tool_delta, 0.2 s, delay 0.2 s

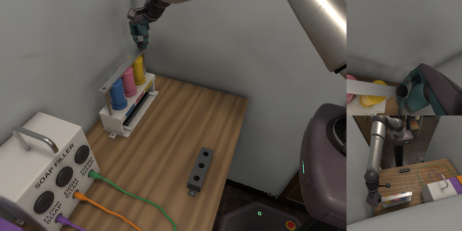R -126 491 838, 0 100 0, -72 0 70, 15, tips 15 25 124, 15 65 125, 7 45 62, -10 43 56, -22 41 51. Base. Camera 735, 0 73 68, 100 0 0

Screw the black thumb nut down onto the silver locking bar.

R499496500501500500499t500499500i500501500m500500500r500500500l501500500 B500500500
